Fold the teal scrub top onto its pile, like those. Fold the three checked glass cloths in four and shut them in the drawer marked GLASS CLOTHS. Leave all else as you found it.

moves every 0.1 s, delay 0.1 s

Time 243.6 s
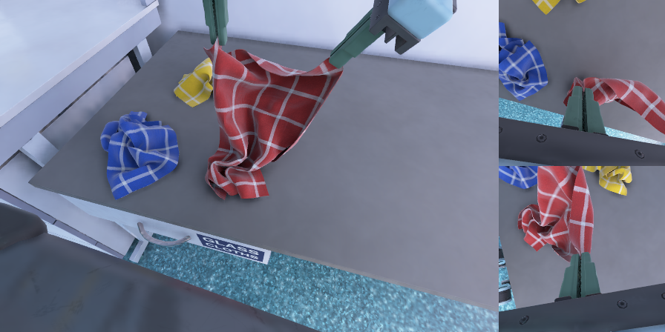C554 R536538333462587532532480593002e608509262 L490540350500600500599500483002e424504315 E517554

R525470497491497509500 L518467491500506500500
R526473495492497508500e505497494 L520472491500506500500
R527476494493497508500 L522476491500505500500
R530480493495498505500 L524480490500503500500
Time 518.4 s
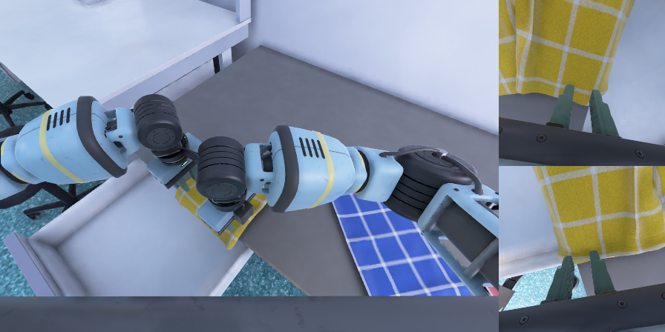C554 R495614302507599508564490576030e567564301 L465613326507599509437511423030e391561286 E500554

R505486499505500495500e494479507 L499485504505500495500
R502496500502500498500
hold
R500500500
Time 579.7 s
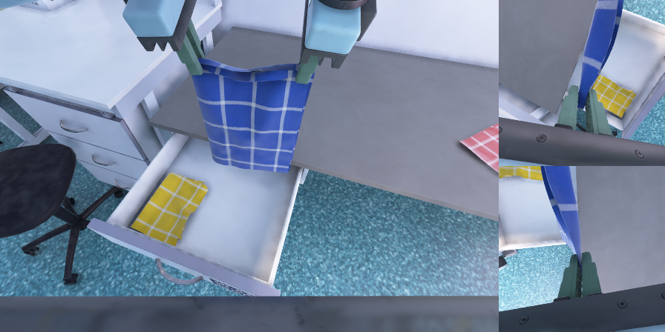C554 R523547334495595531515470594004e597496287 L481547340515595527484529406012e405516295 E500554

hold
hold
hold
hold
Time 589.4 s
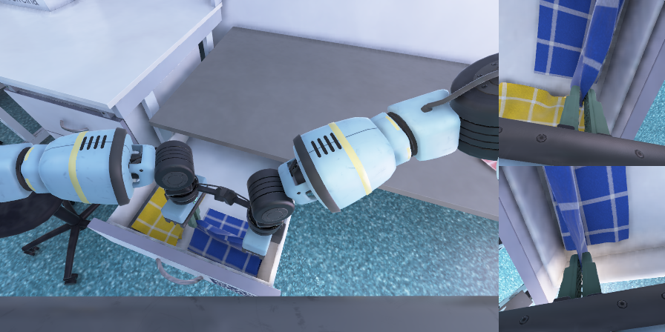C554 R508635294493599489535513593004e576541305 L467635309499599487466487407008e399560292 E500554

R504511510498499501500 L504512509498500501500
R504512509498500501500e502508499 L503512509498500501500
R503512509498500501500e501508499 L503512510498500501500
R503512510498500501500e501509499 L503513510
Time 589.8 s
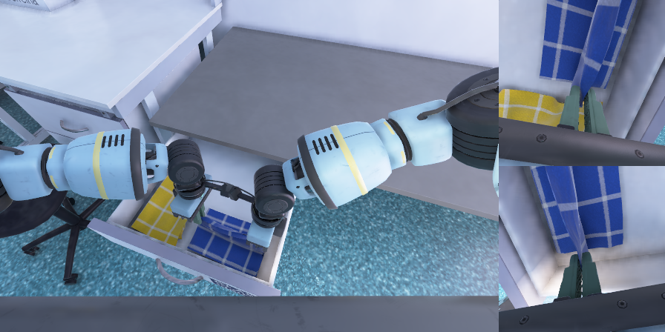C554 R509640297492599486535516592004e577544304 L468640313497599484466484407008e402562293 E500554

R503512509498500501500 L504513509498500500500
R503512509498500500500 L504512509
R503513509498500500500 L503512509499500501500
R503513509498500501500 L503513508498500501500
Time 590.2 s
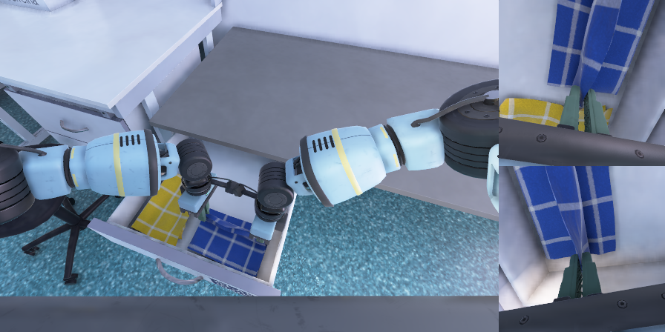C554 R510645302491598483534519592004e578548304 L470646317497598481466481408008e407565294 E500554

R503512508 L503512508498500501500e513503504
R502507505 L502507505
hold
hold
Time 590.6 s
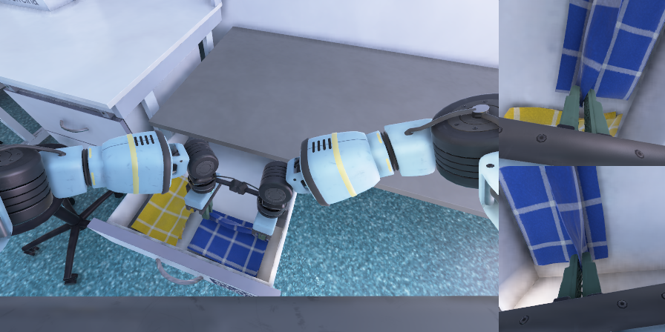C554 R512650305490598481534521592004e578552303 L471650320496598479466479408008e412567295 E500554

hold
R499494496 L499494497501500500500
R497488493501500500500 L497488493
R496486492502500499500 L496485492502500499500
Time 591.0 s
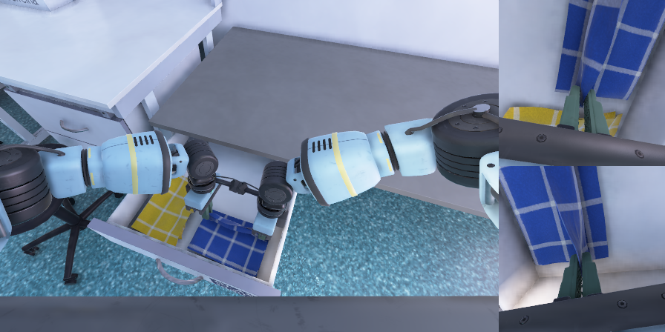C554 R511648303490598481534521592004e579550303 L471649319496598480466480408008e410565295 E500554

R496487491502500499500 L496486491
R497487490e497487502 L497486491501500499500
R497487490501500499500 L497486491502500499500
R497487490502500499500 L496487491502500499500
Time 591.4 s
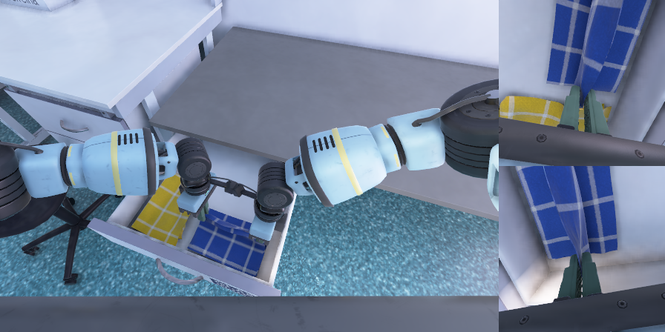C554 R510642300491598484534518592004e577545304 L469642315497598483465483408008e404562294 E500554

R496487490502500499500 L496487490502500499500
R496487491502500499500 L497486490502500499500
R496486490503500499500 L497486491502500499500
R497486490503500499500 L496487491503500499500
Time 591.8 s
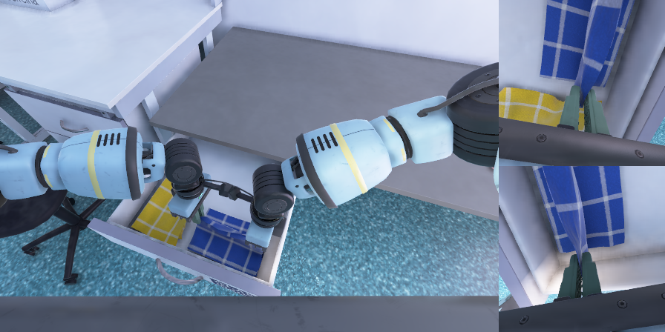C554 R508637295492599488535514593004e576540305 L468636311499599486465487407008e399559292 E500554

R497486490503500499500 L496487490503500499500
R496488490502500499500 L497487489502500499500
R496488489502500499500 L496488489502500499500
R496490489503500499500 L496490489503500499500
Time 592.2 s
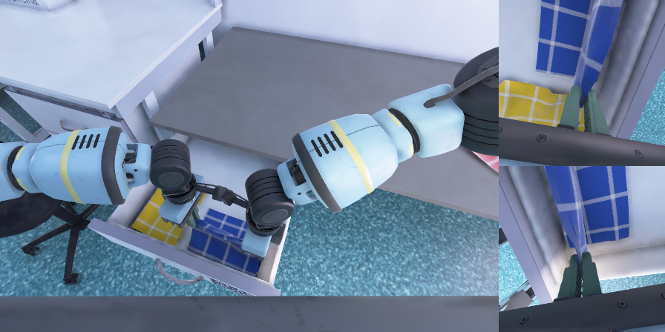C554 R507631292494599492535510593004e575537305 L466631307500600490465491407008e395557290 E500554

R496492488503500499500e489490501 L495491488503500499500e490493495
R495493485503500499500 L494493485503500499500e489493494
R494494483503500499500 L494494483502500499500
R494494483503500499500 L494494484502500499500
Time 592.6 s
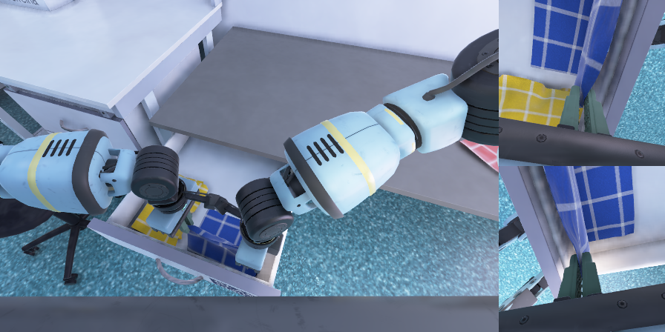C554 R504627285495600497535505594004e569532305 L463627300502600495465496406008e389554287 E500554

R495496485502500499500 L495496486502500499500
R497499492 L497500491501500500500
R499503499499500500500 L500503498499500501500
R502508505497500501500 L502508505497500501500
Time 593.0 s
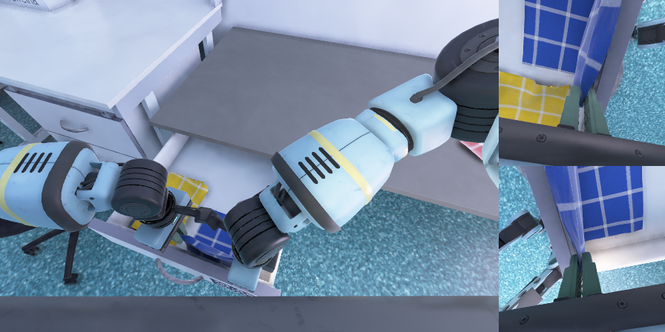C554 R502626280496600499535502594004e566532305 L462626295502600498465499406008e387554285 E500554

R504513509496500501500 L503513509496500501500
R504515511495500502500 L504515511496500502500
R504516512496500502500 L504516512496500502500
R504514512497500501500 L504515512496500501500
